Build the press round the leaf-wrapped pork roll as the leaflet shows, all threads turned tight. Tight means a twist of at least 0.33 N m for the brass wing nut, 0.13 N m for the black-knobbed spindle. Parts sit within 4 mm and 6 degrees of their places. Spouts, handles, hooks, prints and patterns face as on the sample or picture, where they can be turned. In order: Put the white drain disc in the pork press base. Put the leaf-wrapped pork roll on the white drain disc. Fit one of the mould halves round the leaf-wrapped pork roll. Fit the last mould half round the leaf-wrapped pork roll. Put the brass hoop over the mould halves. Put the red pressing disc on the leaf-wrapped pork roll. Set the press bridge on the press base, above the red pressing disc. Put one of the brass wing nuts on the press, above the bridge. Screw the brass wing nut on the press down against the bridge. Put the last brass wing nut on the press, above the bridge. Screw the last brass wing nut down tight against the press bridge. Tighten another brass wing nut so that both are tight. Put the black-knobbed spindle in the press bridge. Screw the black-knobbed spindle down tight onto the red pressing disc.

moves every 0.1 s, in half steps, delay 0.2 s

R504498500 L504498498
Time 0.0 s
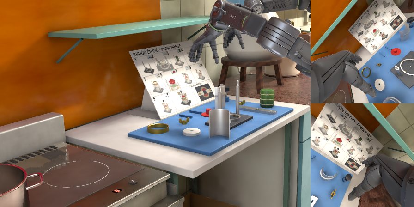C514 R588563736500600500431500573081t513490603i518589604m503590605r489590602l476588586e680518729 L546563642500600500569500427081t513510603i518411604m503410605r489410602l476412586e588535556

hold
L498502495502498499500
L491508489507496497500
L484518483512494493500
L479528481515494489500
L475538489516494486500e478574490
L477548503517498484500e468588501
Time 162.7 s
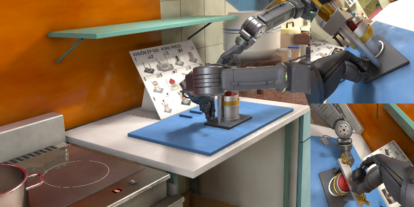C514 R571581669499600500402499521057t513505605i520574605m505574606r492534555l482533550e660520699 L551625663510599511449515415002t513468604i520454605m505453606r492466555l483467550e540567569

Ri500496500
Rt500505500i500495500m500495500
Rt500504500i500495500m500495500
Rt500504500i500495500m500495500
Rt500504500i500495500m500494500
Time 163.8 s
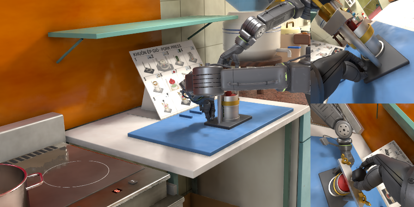C514 R571581669499600500402499521035t513516605i520563605m505563606r492534555l482533549e660520699 L550625663510599511449515415002t513468605i520454605m505453606r492466555l483467550e540567569

Rt501520495i499488498m500487496r500500497
R502498499500502500500i499488498l501500498
R503498501500518500500r500500498l501500498
R503500501500536500500t502520495r500500498
R502500499500548500500r500500498l500500498 Lt498507501
R502500499500552500500e476472459
R503500501500554500500t504520495m499487496r500500498l500500498
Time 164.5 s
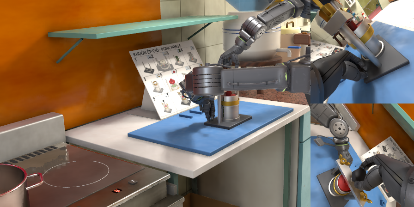C514 R571581669500600500409500541034t511517604i520562605m506563605r492534551l483533546e657518695 L550625663510599511449515415001t513467604i520454605m505453606r492466555l483467550e540567569

R504500501500552500500
R504500501500536500500t506520495r500500498l500501498
hold
hold
Rt507520495r499501499l500501499
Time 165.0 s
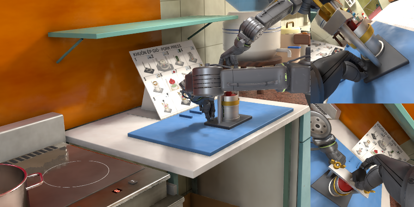C514 R571581669499600500423499564034t510517604i520562605m505563606r492534549l482534544e653514689 L550625663510599511449515415001t513467604i520454605m505453606r492466555l483467550e540568569

hold
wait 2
R503500501500522500500t508520495r500501499
R503500501500542500500e475486468
R503500501500554500500
R505500503499554498500 Lt498507502
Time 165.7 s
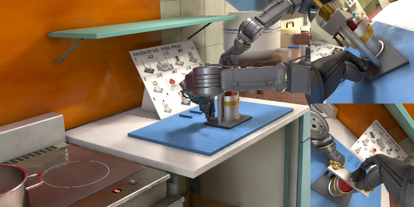C514 R571581669499600500431499572034t509517604i521561605m506564606r491535547l482535543e651513686 L550625663510599511449515415002t513468604i520454605m505453606r492466555l483467550e540567569

R505500503500540500500t514521495m498484496r500501500
Rt518521495m497483495
hold
hold
Ri496491498m500486496 Lt498508502
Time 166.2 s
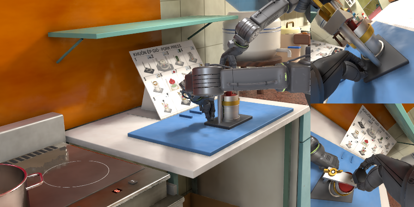C514 R571581669499600500450499586032t505517604i522560605m505563606r492536547l482535543e647511681 L551625663510599511449515415001t513467604i520454605m505453606r492466555l483467550e540567569

hold
Lt498509502
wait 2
R503498501t510511499i498495499m500493498
Rt499500500i500499500m500499500
R503496501t500499500i500501500m500501500 L502512499
Rt501498500i500502500m500501500 L502510499
Rt502498500i500502500m500502500 L504504499t498510502
R503494501t501497500i500503500m500502500 L502496499500498500500
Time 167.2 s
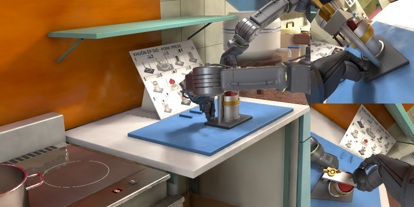C514 R571581669500600500451500587036t504515604i523562605m505565606r492536547l482535543e647511681 L551625663510599511449515415001t513467604i520454605m505453606r492466555l483467550e540567569

R503478503t503492500i499508499m500507499r500499503l500500502 L496478493501492502500
R508458506500496500500t504498501i498503500m500502500l500499503e521488502 L485460486499486503500t498511501i500497500m500498500
R526446521500486500500t505494500i498506500m500506499l500499502e549480514 L473442475497476503500t500507500i500492500m500492500
R544450538500476500500t505491500i499509500m500509499r500498503l500499504e571482532 L465438469495468504500t502507499i500487500m500487500
R558472555500468500500t504488500i499513500m500512499r500498503l500500503e587498554 L465444469497466503500t502509499i500483500m500483500
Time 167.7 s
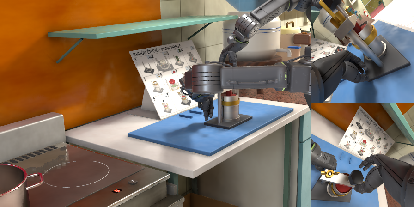C514 R572575671500600500448500586046t508510604i521568605m505570606r492535550l482534545e651509682 L548619661508599511456513411015t511478606i520451605m505451606r492466555l483467550e539563565

R563496564500462500500m500508500r500498503e591516567 L469456474497470503500t501513499i500482500m500482500
R564516568500460500500m500503500r500500502l500500501e591532574 L471460476496472501500t500516499i500482500m500482500
R564526568499460498500r500500502l500500501e593542573 L472458471494470502500t500516500i500484500m500484500
R565530565500460500500e593550569 L474454464494466502500t500511500
R567530565500460500500r500501502l501499502e596560564 L478448457494462502500
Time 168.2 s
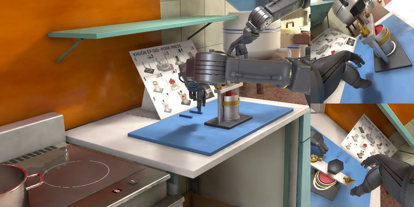C514 R586575686500600500424500565070t512498604i520581605m505581605r492533554l482534548e672512696 L539607654503600509482510402064t512499605i520422606m505423606r492466555l483467550e541554556

R567530565500460500500e595574562 L485444452494460502500
R567532565500460500500e592592559 L492444450492460502500
R563538564500462500500e588600552 L501448451492462501500
R559542561500464500500 L508452453494464500500
R544542547502472499500 L511460456496468499500
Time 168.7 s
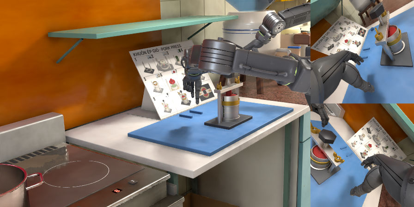C514 R600581699499600500409500541070t512498604i520581605m505581605r492534556l482533550e694530710 L536597644500600505509505401070t512502605i520420606m505420606r492466555l483467550e545545545

R530538528502482499500 L512466458496472499500
R514526510 L513466456494470500500
L516466451494468500500e519482467
L515482455496472499500e514492472
Re497506503 L512500467496480499500e507504481
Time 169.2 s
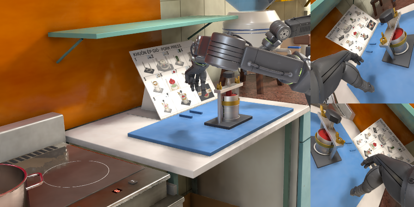C514 R606589706500600500404500528070t512498604i520581605m505581605r492534556l482533550e703540712 L539588634500600502534502406070t512502605i520420606m505420606r492466555l483467550e549541536

L507508483497488499500
hold
hold
hold
L503498497
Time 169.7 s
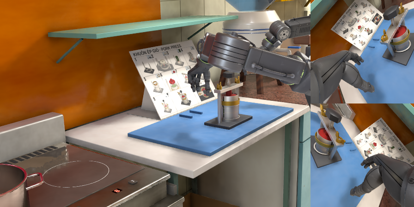C514 R606589706500600500404500528070t512498604i520581605m505581605r492534556l482533550e703541713 L540588630500600500543500410070t512502605i520420606m505420606r492466555l483467550e549542533

hold
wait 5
R499498498
hold
hold
hold
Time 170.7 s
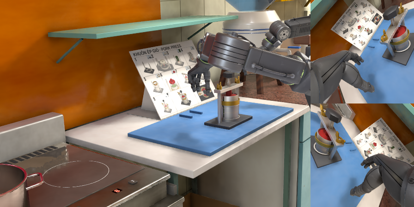C514 R605589706500600500404500528070t512498604i520581605m505581605r492534556l482533550e702540713 L540588630500600500543500410070t512502605i520420606m505420606r492466555l483467550e550542533

hold
hold
hold
hold
hold
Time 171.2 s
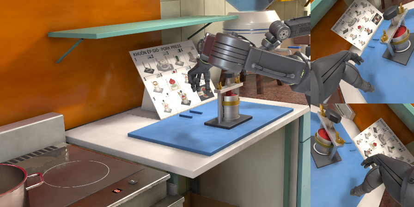C514 R605589706500600500404500528070t512498604i520581605m505581605r492534556l482533550e702540713 L540588630500600500543500410070t512502605i520420606m505420606r492466555l483467550e550542533

hold
hold
hold
hold
hold
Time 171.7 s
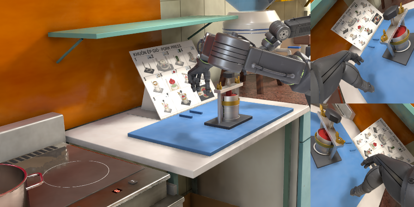C514 R605589706500600500404500528070t512498604i520581605m505581605r492534556l482533550e702540713 L540588630500600500543500410070t512502605i520420606m505420606r492466555l483467550e550542533

done
